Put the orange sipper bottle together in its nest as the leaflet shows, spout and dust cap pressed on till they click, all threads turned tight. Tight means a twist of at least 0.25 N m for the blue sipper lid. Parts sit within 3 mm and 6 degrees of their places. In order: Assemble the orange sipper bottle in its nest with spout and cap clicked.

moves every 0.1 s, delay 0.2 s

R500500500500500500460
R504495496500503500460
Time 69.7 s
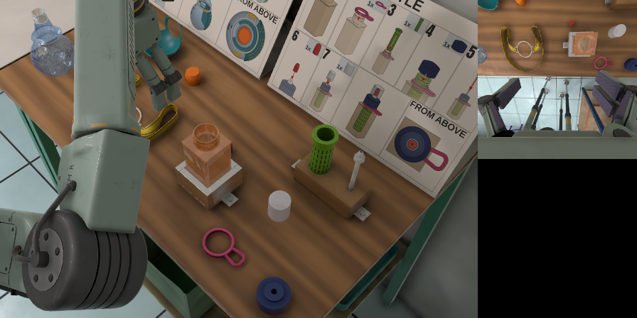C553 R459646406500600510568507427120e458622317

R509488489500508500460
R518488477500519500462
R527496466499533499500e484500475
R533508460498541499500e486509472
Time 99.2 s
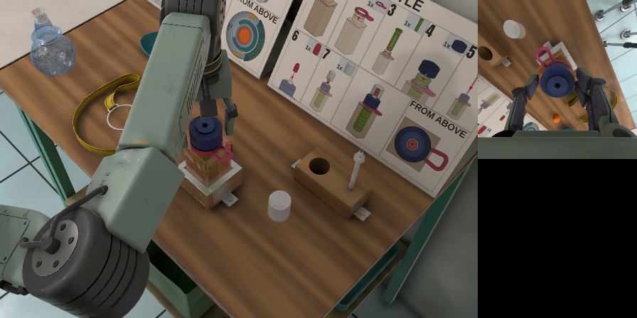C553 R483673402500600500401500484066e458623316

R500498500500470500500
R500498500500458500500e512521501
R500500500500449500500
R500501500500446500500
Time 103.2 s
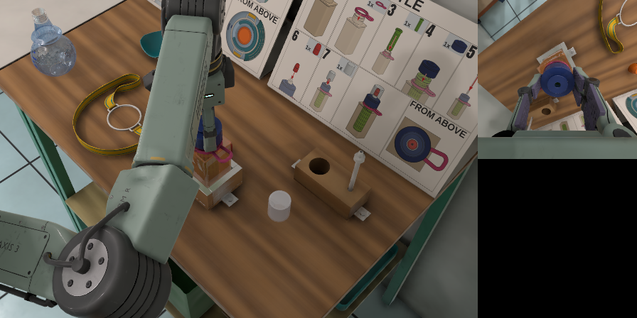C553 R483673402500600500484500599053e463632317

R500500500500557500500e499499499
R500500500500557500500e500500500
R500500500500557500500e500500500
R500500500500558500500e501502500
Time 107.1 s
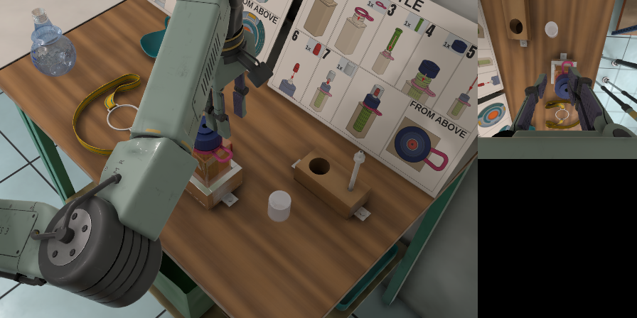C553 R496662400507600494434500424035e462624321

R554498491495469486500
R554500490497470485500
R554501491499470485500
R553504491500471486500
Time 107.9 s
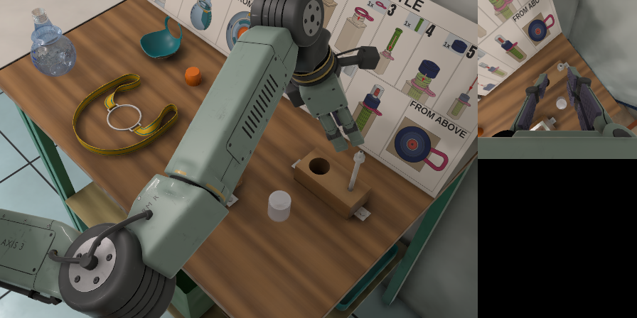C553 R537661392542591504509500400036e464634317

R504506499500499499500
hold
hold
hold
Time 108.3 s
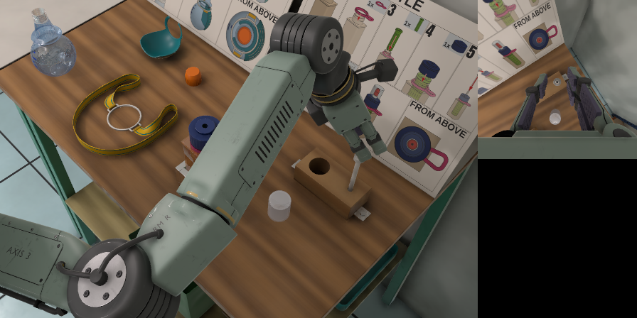C553 R546665390546588510521500402036e465638316

R499508500500500500493
R499516500
R500521500
R500518500
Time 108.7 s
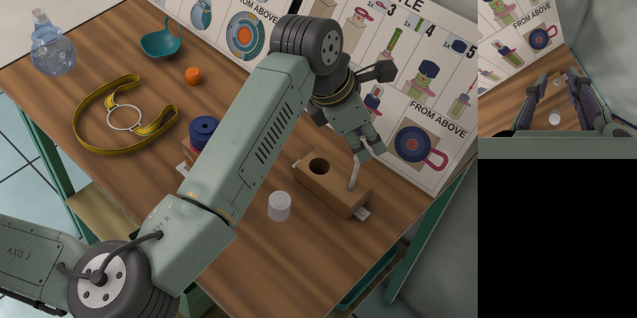C553 R546666390547588510521500402035e465639315

R500512500
R500506500
R500502500
hold
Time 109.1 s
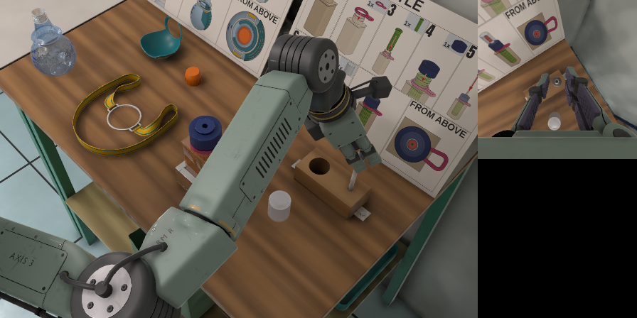C553 R546674390547588510521500402029e466642314

hold
R500500500500500500471
hold
hold
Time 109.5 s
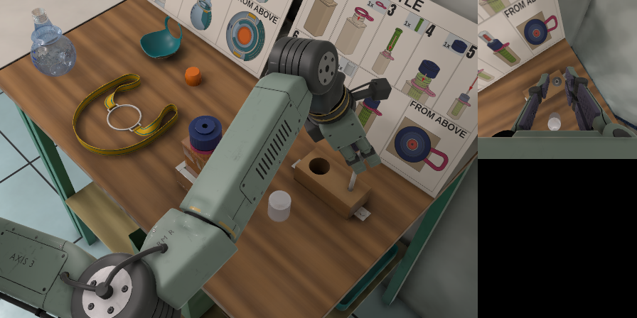C553 R546674390547588510521500402029e466642314

hold
hold
hold
hold
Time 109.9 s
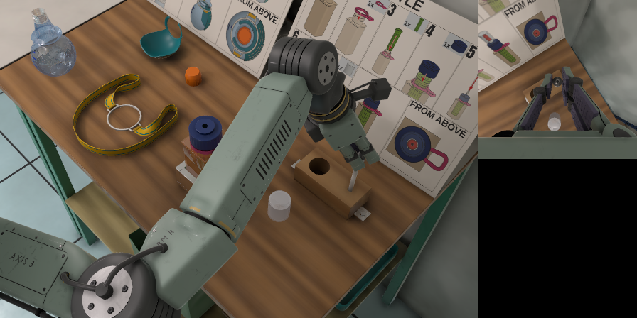C553 R546674390547588510521500402016e466642314

hold
hold
hold
R500484500
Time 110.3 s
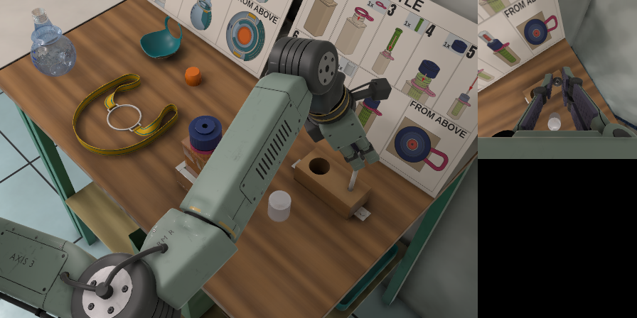C553 R546674390547588510521500402016e466642314

R500468500
R496457501
R492456502
R480456504
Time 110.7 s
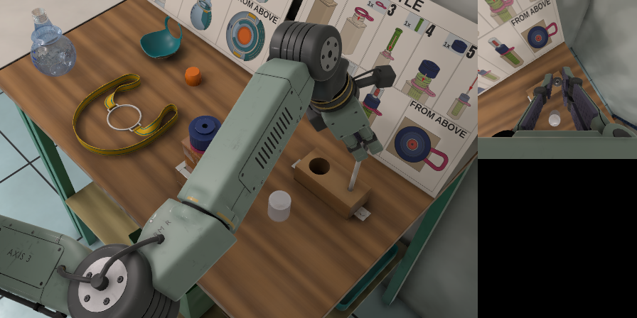C553 R546668390546588510521500402016e465639315

R466457506500499500500e490480498
R457463507500498500500
R454466508
R452470508500499501500
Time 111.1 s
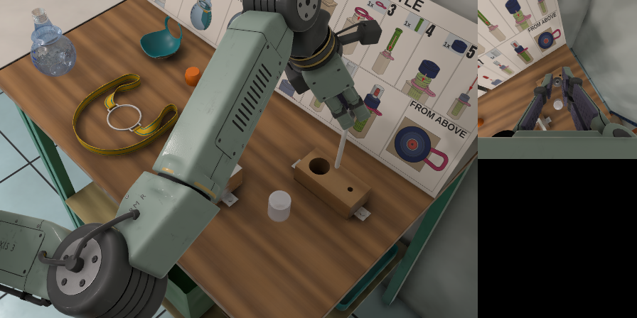C553 R536648392547588511522500402016e462630316

R450471509500498501500
R448474509
R449477509500498501500
R447479509
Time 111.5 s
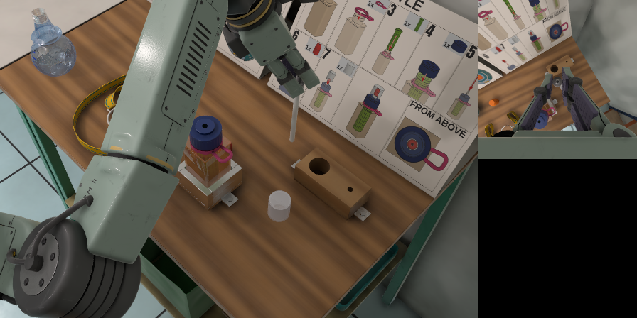C553 R515635396547588512524500403016e457622314

R445481510499498501500e497492505
R448489510e505501508
R455499509e504501505
R470511505
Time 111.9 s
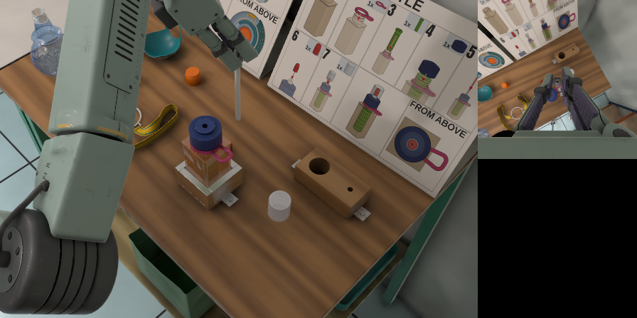C553 R493626400547587513527500404016e452617314

R485517502
R496515500
R500509500
hold
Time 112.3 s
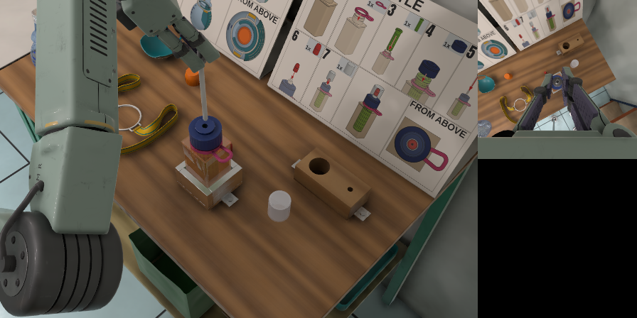C553 R483630402546588512527499404016e453617315

hold
hold
R500503501
R499505501
R499507500
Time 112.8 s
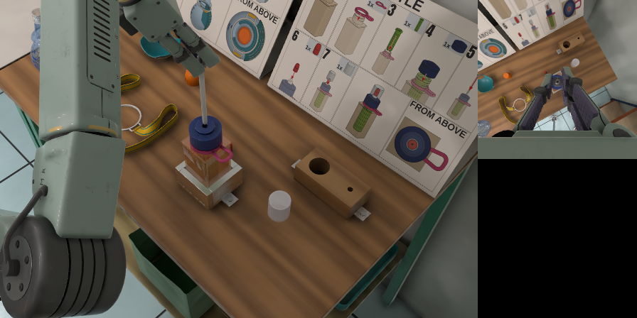C553 R483632402546588512527500404016e454619314

R500508499
R500511500
R500516500
R500523500
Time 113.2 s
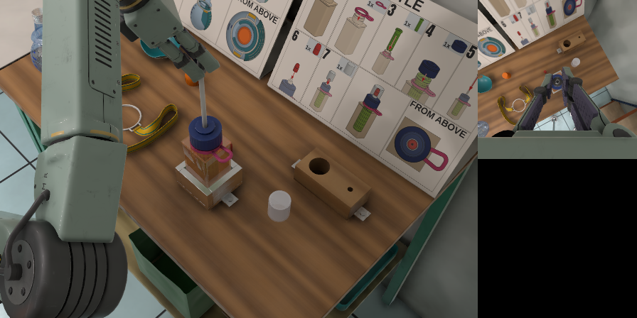C553 R483635402546588512527500404016e454620313

R500529500
R500535500500499501500
R500538500
R500537500e506519493
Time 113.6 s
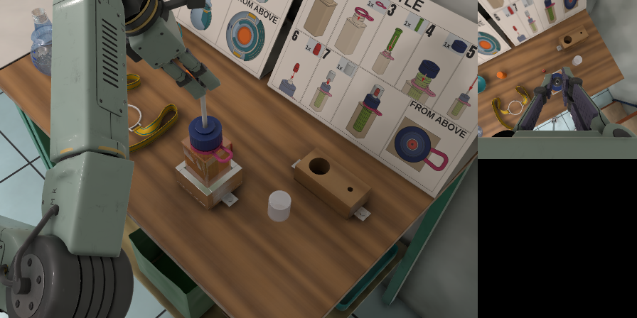C553 R483645402546588512527500404016e455623311

R500534500e505517494
R500528500e504514495
R500521500
R499512500
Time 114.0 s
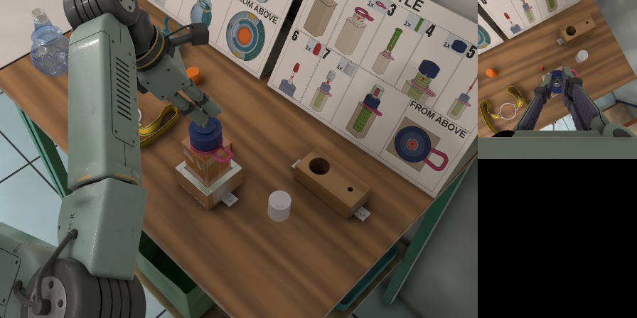C553 R483659402545588513528500404016e457631308

R499504500
hold
hold
R500500500500500500514
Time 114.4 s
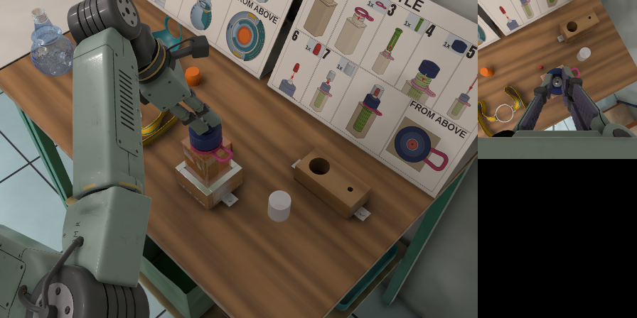C553 R482665402545588513528500404016e458633307

hold
hold
hold
hold
hold
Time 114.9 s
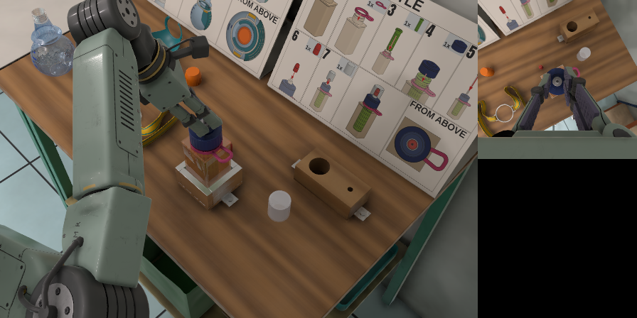C553 R482665402545588513528500404027e458633307

hold
hold
R500498500
R500488500500500500503
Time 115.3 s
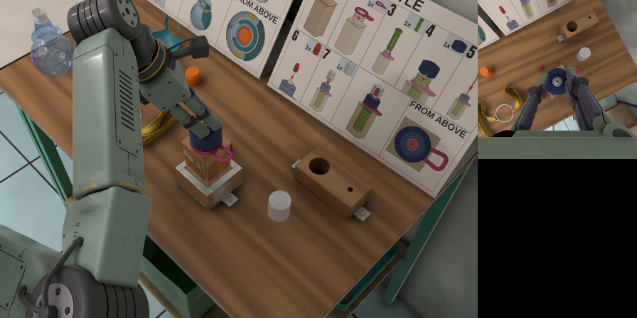C553 R482665402545588513528500404030e458633307

R501475501500502500500
R504464508500508499500
R507461516500514499500
R511473525500518499500e505469541
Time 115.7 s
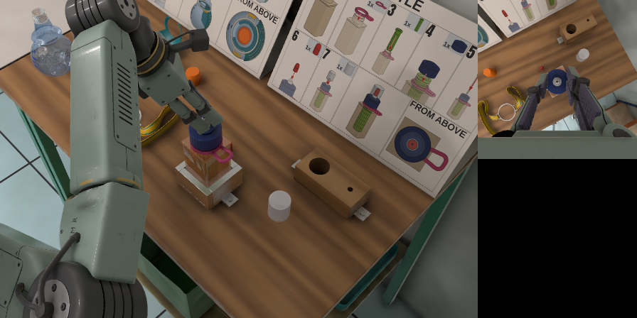C553 R483660403545588512527500404033e457631308

R513490530500521499500e515484548
R513515530500523498500e517494547
R512533527500525498500
R509545519500526498500
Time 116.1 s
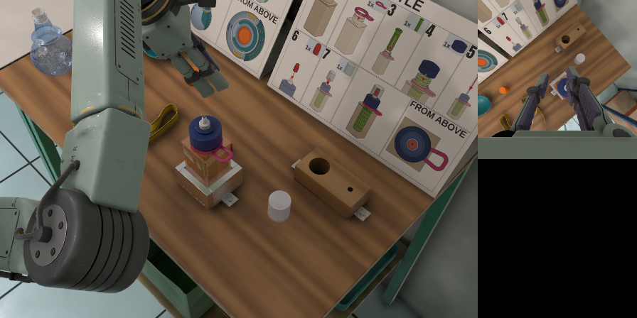C553 R487649411548588501503500400033e460619324

R506550514500527498500
R504552509500527498500
R502551506500527498500
R501553503500527499500
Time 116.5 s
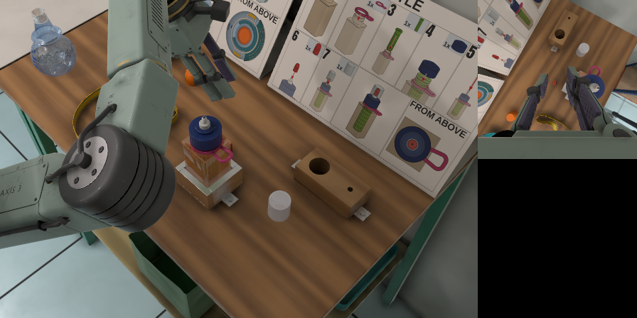C553 R491663420547587485470499405033e465618341

R500551502500525499500e514524525
R500546501500518499500
R500537501500510500500
R500522500501504500500
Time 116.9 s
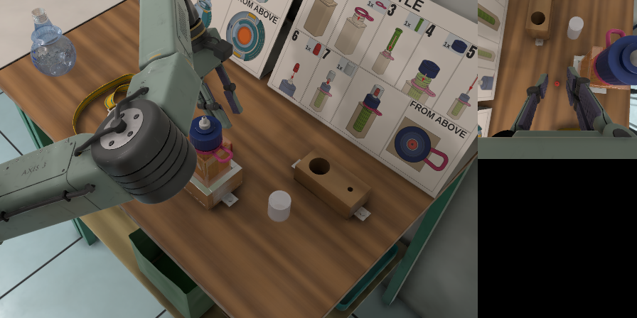C553 R492687422538586465432500426033e470625354

R500510500
hold
R499500500
hold
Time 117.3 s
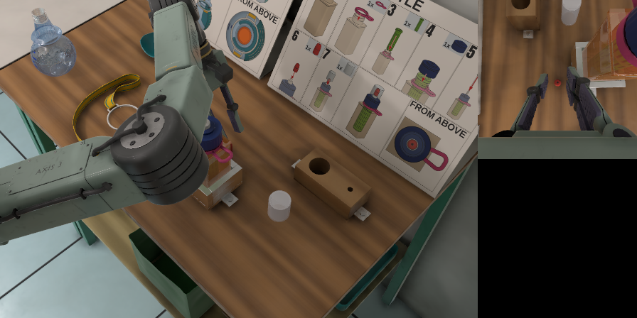C553 R492698422535586462426500433033e473631356

hold
R500508500500500500494
R500516500
R500520500
